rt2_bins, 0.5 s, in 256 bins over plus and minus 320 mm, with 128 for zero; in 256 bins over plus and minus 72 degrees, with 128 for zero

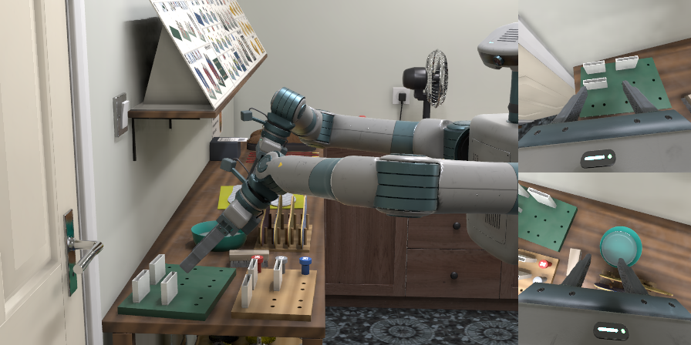R 634 -283 948, 42 -7 -91, -16 -99 0, 64. L 791 29 911, 64 -25 -73, -36 -93 0, 86. Base. Camera 931 1588 1446, -17 -96 -22, -98 18 -1

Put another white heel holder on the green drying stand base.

0 128 128 128 128 128 128 127 77 119 128 128 128 133 84 128 128 128
